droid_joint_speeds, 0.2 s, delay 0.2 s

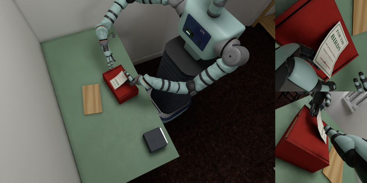R joints 51 64 -68 75 -64 54 88, 495 -284 127, 4 13 -99, 31 94 14, 25, tips 47 87 62, 22 120 81, 3 129 86. L joints 29 -1 -26 83 66 -80 158, 471 -114 153, 22 -97 -8, -4 -9 100, 38, tips 12 -14 104, 18 -65 105, 3 -64 106. Torso joints 369. Base. Camera 797 409 1225, -28 -32 -91, -83 55 7

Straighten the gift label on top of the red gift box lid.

[0.00, 0.00, 0.00, 0.00, 0.00, 0.00, 0.00, 0.70, 0.000, 0.000, 0.000, 0.000, 0.000, 0.000, 0.000, 0.000, 0.000, -0.03, 0.00, -0.01, -0.02, -0.02, 0.04, -0.05, 0.53, 0.000, 0.000, 0.000, 0.000, 0.000, 0.000, 0.000, 0.000, 0.000, 0.000, 0.000, 0.000, 0.00]
